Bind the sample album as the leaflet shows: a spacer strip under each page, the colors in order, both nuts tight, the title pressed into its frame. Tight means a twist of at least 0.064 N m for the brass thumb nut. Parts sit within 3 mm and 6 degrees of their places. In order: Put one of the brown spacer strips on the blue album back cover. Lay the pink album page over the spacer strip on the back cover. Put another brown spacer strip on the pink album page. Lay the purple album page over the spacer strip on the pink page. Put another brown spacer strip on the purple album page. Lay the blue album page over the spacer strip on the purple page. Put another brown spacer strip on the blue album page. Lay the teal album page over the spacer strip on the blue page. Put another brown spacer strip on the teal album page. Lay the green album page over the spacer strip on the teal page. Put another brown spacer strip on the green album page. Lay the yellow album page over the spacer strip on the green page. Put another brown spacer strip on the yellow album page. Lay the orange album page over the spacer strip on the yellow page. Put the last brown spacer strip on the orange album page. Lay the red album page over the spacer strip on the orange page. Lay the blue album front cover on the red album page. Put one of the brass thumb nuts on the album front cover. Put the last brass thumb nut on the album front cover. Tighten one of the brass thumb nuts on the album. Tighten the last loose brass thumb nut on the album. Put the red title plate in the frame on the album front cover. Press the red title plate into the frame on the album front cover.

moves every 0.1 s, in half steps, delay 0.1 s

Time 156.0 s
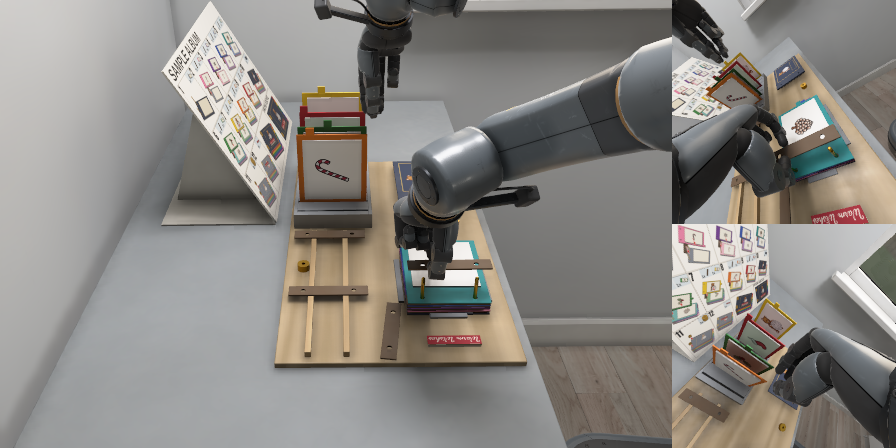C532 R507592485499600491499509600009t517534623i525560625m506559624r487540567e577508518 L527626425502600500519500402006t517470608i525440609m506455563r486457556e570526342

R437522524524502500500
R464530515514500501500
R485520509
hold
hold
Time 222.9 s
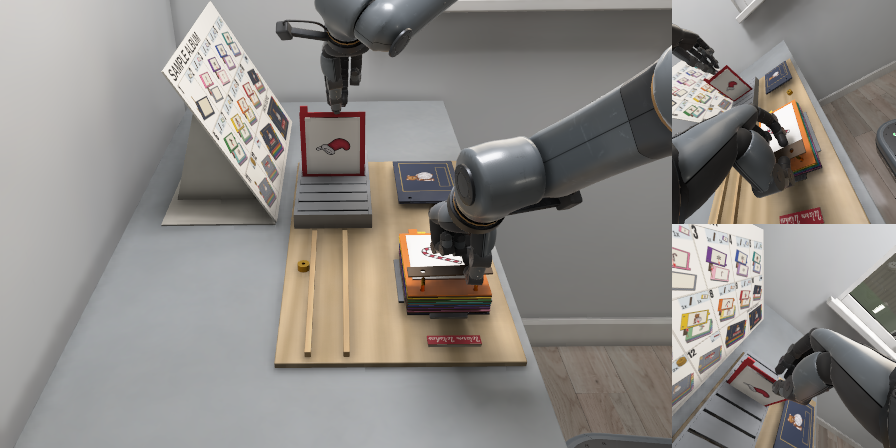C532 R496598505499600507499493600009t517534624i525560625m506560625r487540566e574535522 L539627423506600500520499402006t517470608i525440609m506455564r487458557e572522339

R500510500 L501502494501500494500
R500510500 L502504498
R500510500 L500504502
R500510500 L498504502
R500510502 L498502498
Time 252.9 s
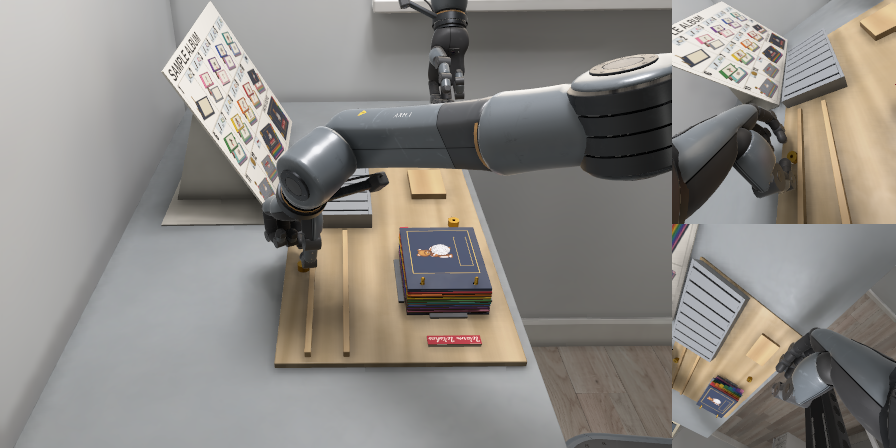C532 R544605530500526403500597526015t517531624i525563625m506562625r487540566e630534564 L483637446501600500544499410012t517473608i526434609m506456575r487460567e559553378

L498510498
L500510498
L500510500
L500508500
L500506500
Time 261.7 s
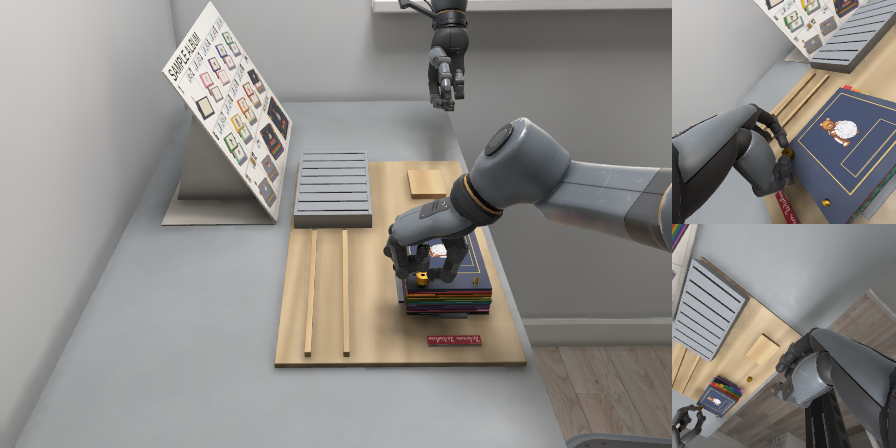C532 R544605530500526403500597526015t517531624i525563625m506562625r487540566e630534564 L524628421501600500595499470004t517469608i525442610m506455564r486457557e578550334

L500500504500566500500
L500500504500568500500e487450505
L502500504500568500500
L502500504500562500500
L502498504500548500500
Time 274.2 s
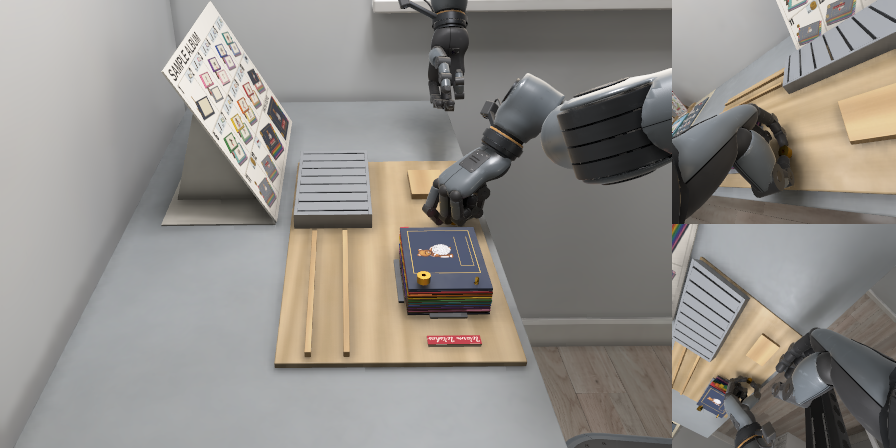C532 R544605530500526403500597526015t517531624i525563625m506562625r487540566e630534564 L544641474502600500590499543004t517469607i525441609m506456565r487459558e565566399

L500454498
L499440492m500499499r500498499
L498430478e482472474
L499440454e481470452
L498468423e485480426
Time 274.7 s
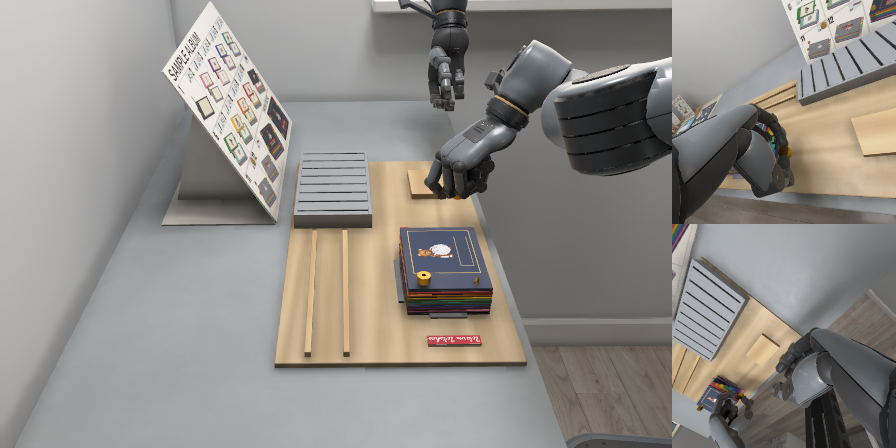C532 R544605530500526403500597526015t517531624i525563625m506562625r487540566e630534564 L544626471501600500590499543005t517469607i525441609m506455563r486457556e562561395

L498492403e493490411
L496500395e500490403
L496502397e506484402
L498502397e514482405
L498500397e520478405
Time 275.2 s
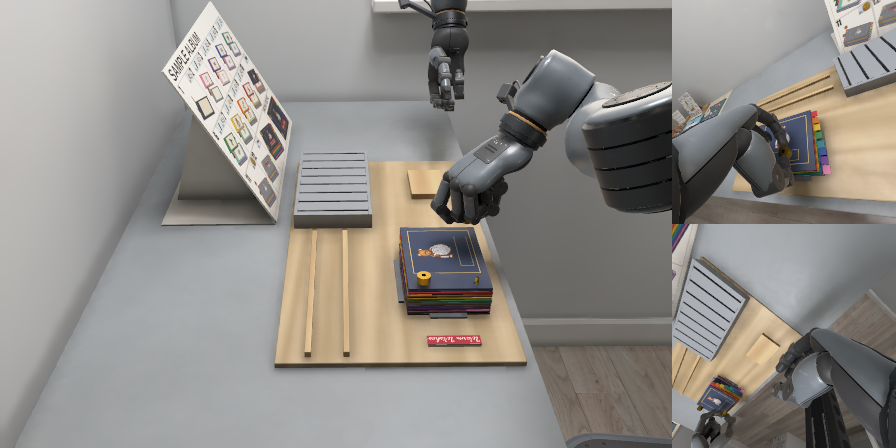C532 R544605530500526403500597526015t517531624i525563625m506562625r487540566e630534564 L543624445501600501590499543005t517469607i525441609m506455563r486457556e561556370

L498500397e528476404
L497506409e530478419
L497514431e526484442
L500516456498498500500
L500508482
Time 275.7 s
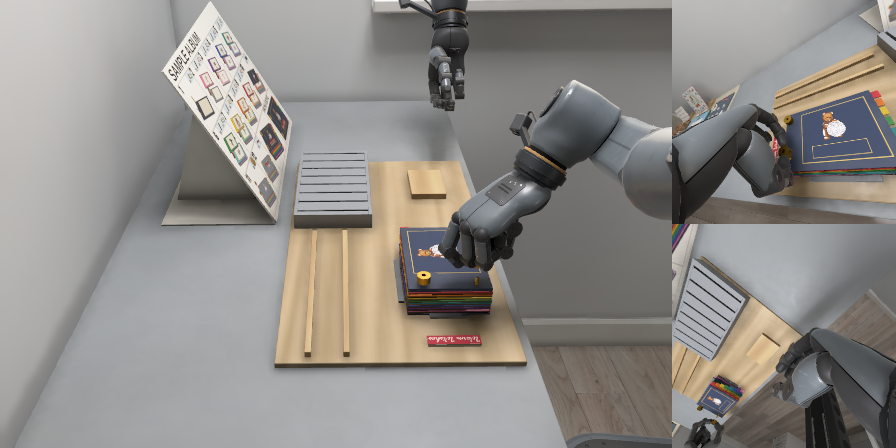C532 R544605530500526403500597526015t517531624i525563625m506562625r487540566e630534564 L543626422502600500590498544005t517469607i525441609m506455563r486457556e568551347

hold
hold
hold
hold
hold
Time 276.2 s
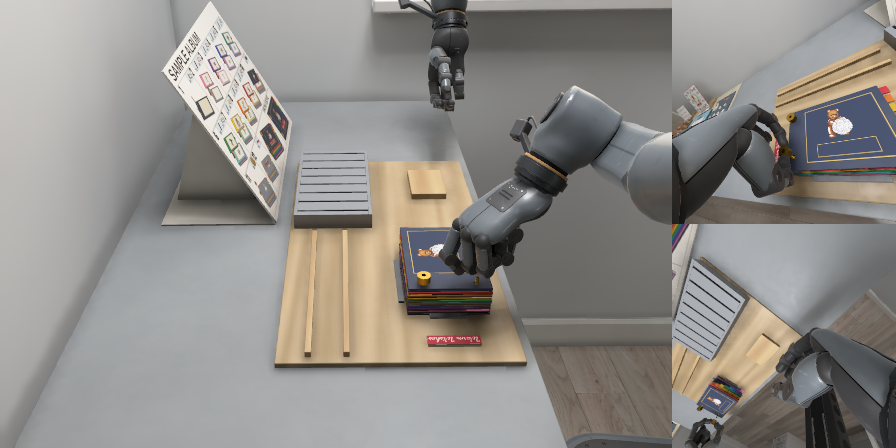C532 R544605530500526403500597526015t517531624i525563625m506562625r487540566e630534564 L543626421502600500590499544005t517469607i525441609m506455563r486457556e569551346

hold
L500502500
L500506498
L500508498
L500508498
L500508500
L500506500
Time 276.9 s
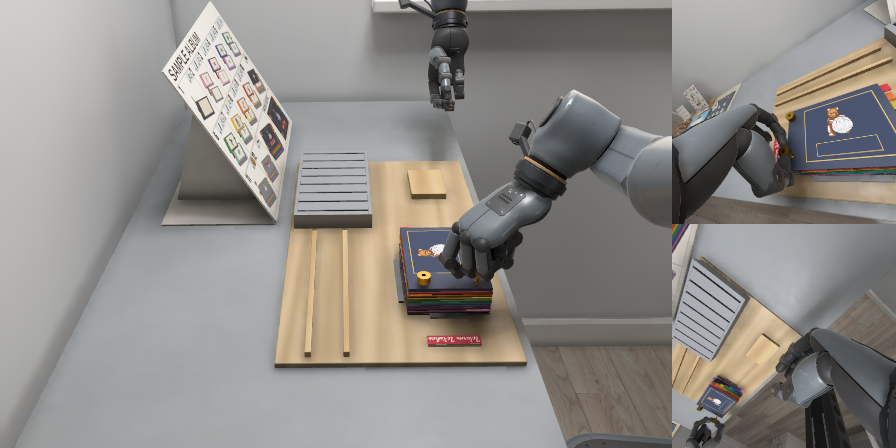C532 R544605530500526403500597526015t517531624i525563625m506562625r487540566e630534564 L543628421502600500590499544005t517469607i525441609m506455563r486457556e569551346

L500504500
L500504500
L500504500
L500504500
L502504500
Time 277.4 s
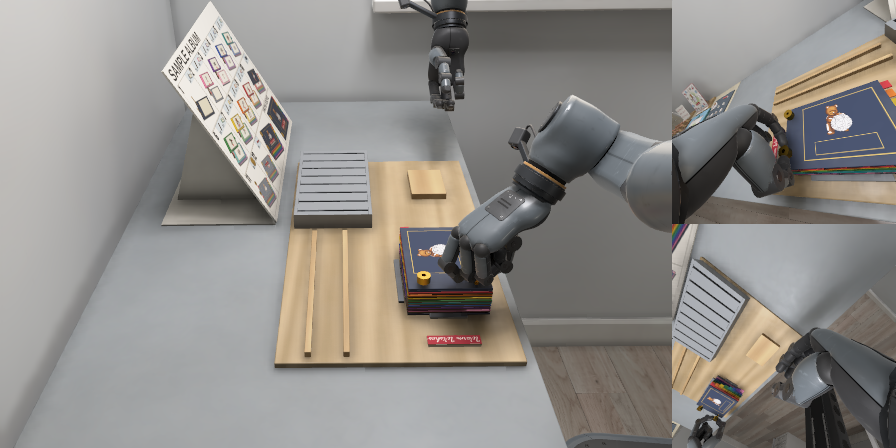C532 R544605530500526403500597526015t517531624i525563625m506562625r487540566e630534564 L543629421502600500590499544005t517469607i525441609m506455563r486457556e569552346

L502504500
L500504500
hold
L500504500
hold
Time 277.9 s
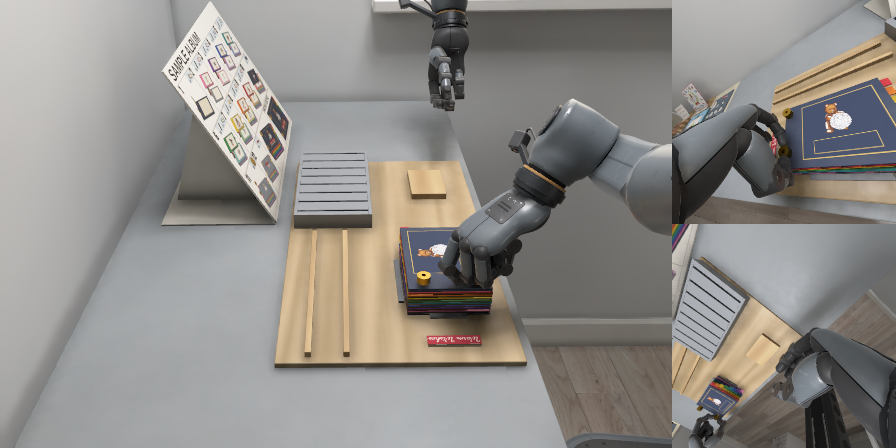C532 R544605530500526403500597526015t517531624i525563625m506562625r487540566e630534564 L543630421501600500590499544005t517470607i525441609m506455563r486457556e569553346

L500500500
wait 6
L500500500500504500500
L500500500500516500500
L498500500500532500500
L498500502500552500500
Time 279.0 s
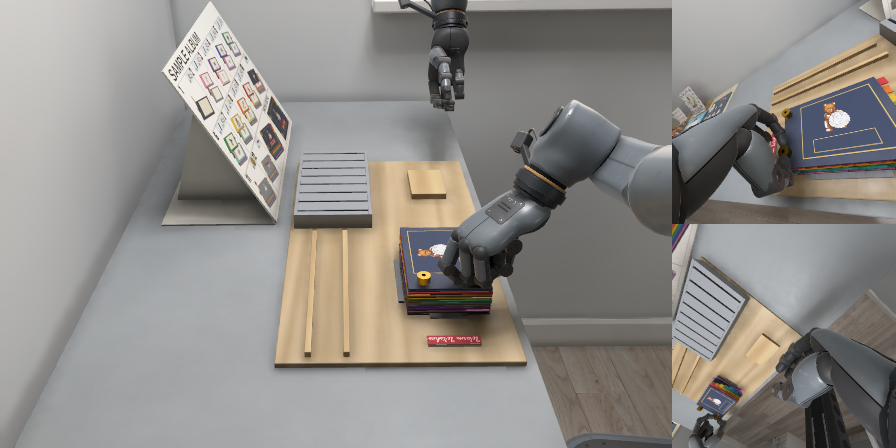C532 R544605530500526403500597526015t517531624i525563625m506562625r487540566e630534564 L543630421501600500592499540005t517470607i525441609m506455563r486457556e570552345

L498500502500568500500e520460458
L498500502502574500500
L498500502502574500500
L498500504500574500500e523458466
L498500504500574500500
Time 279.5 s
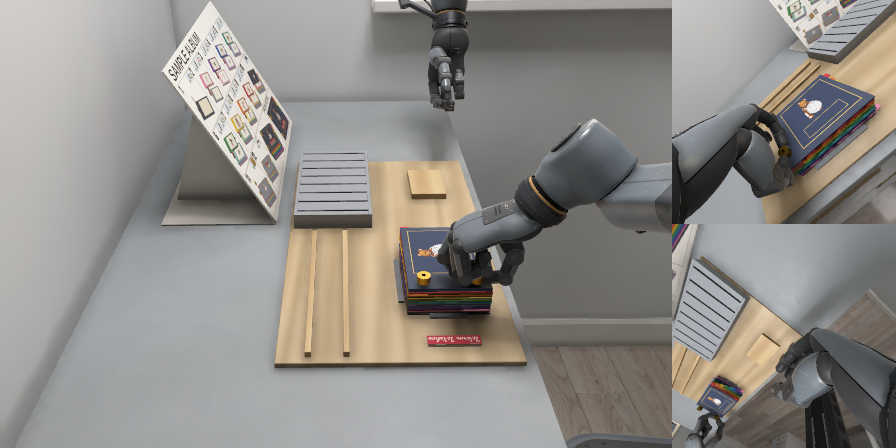C532 R544605530500526403500597526015t517531624i525563625m506562625r487540566e630534564 L542630421501600500598499481005t517470607i525441609m506455563r486457556e576543335

L500500504500574500500
L500500504502574498500
L500500504502574498500e493452507
L502500504500574498500
L501500506500574498500
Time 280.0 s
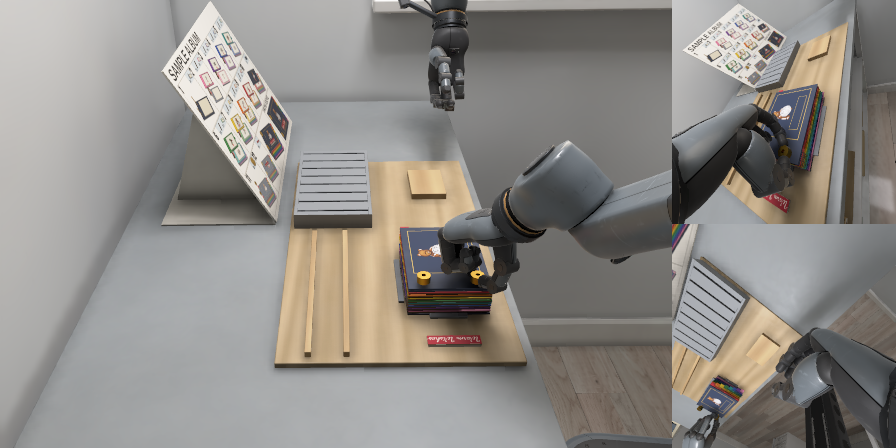C532 R544605530500526403500597526015t517531624i525563625m506562625r487540566e630534564 L542630422501600500563499422005t517470607i525441609m506455563r486457556e578532332

L501500506500574498500
L501500506500572500500
L502498504500572500500
L502498504500574500500e466472577
L504500504498576500500e472500559
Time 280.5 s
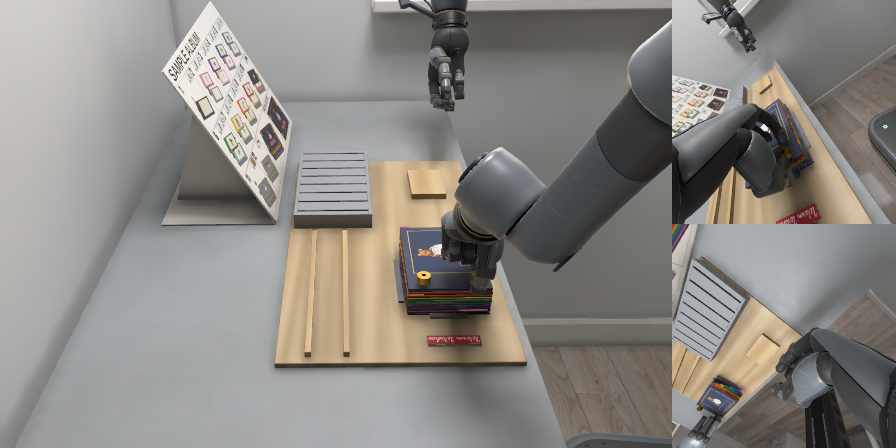C532 R544605530500526403500597526015t517531624i525563625m506562625r487540566e630534564 L542630423501600501499501400005t517470607i525441609m506455563r486457556e567514350

L504502502498576500500e475518546
L504502500498572498500e478528538
L504502500498558498500e485528525
L504502500498542500500
L502500500498522500500e495512508
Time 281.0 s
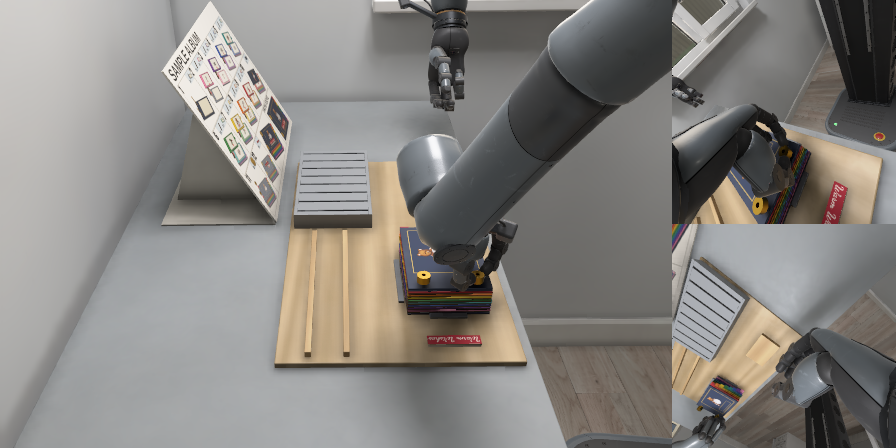C532 R544606530500526403501597526015t517531624i525563625m506562625r487540566e630534564 L543630423501600500438501421005t517470607i525441609m506455563r486457556e561518361

Lt502497499i500503498
Lt501499500i500501500
Lt500501500i500499500
Lt500502500i500499500
Lt500502500i500498500
Lt500503500i500497500
Lt500504500i500496500
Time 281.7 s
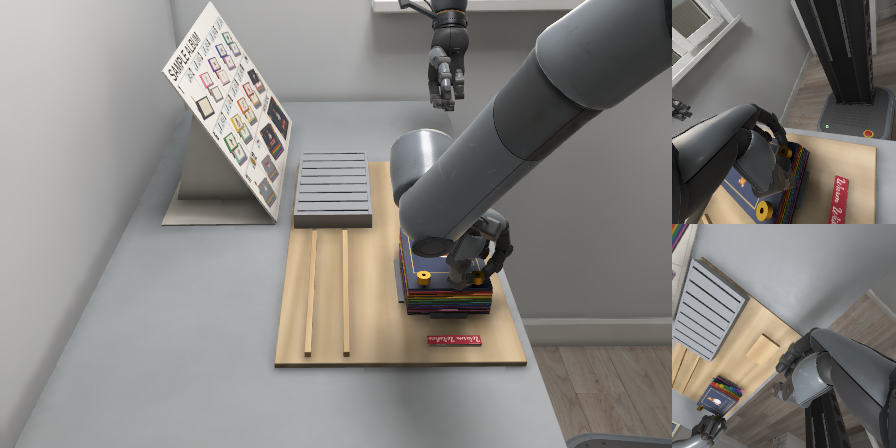C532 R544606530500526403500597526015t517531624i525563625m506562625r487540566e630534564 L543630423502600499431501428008t517472608i525440609m506455563r486457556e561520362

Lt500502500i500495500m500501503r500501502
Lm500500506r500501505
Lt500499500m500500506r500500506
Lm500500506r500501505
Lm500500505r500501505
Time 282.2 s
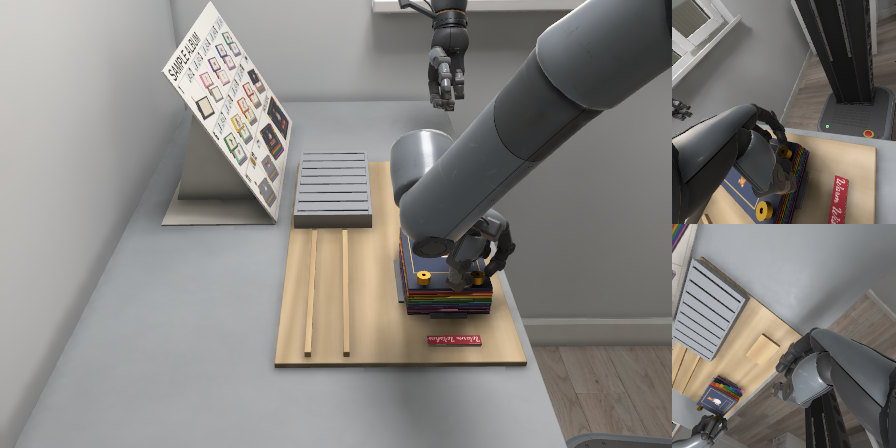C532 R544605530500526403500597526015t517531624i525563625m506562625r487540566e630534564 L543630423502600499431501428013t517474608i526434609m506455568r487458560e561520362

Lm500501505
Lr500501503
Lr500501502
L500496500m500500501
L502478500
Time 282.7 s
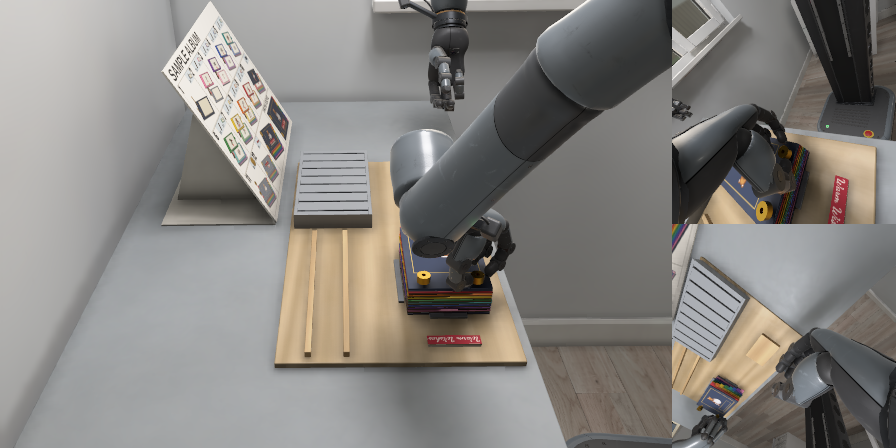C532 R544605530500526403500597526015t517531624i525563625m506562625r487540566e630534564 L543630423501600499431501428012t517474608i526434609m506456574r487460566e561520362

L502460500e510484479
L500450500e513486471
L500452498t501500500e513488473
L500470498
hold
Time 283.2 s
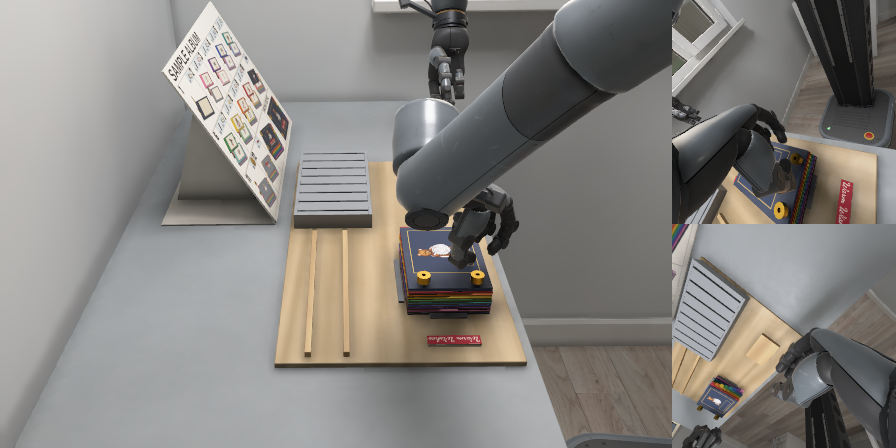C532 R544605530500526403500597526015t517531624i525563625m506562625r487540566e630534564 L543620423501600500431500428012t517474608i526434609m506456575r487460566e563516357

hold
hold
L500500500
Lt499502504i500496506m500500505
Lt499512512i501484514m500495522
